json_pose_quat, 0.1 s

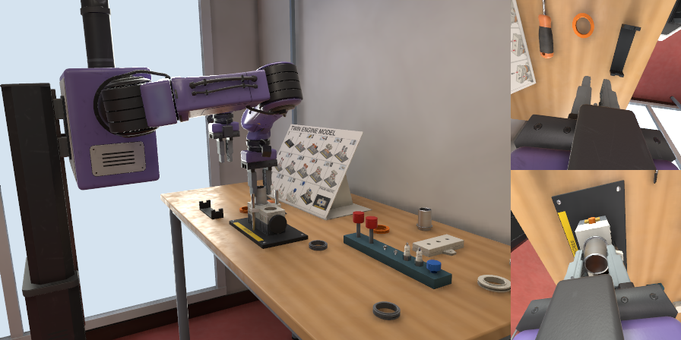R 457 11 116, 0 0 -100, 100 -2 0, 35. L 452 260 181, 0 0 -100, -100 4 0, 18. Base. Camera -73 -1070 416, 42 89 -19, 90 -44 -4
{"right": {"position": [0.457, 0.011, 0.116], "rotation": [0.001, 0.714, 0.700, 0.001], "gripper": 0.035}, "left": {"position": [0.452, 0.260, 0.181], "rotation": [0.002, -0.694, 0.720, -0.001], "gripper": 0.018}, "base": [0.000, 0.000, 0.000]}

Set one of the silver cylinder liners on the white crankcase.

{"right": {"position": [0.458, 0.011, 0.115], "rotation": [0.001, 0.714, 0.700, 0.002], "gripper": 0.025}, "left": {"position": [0.452, 0.260, 0.184]}}
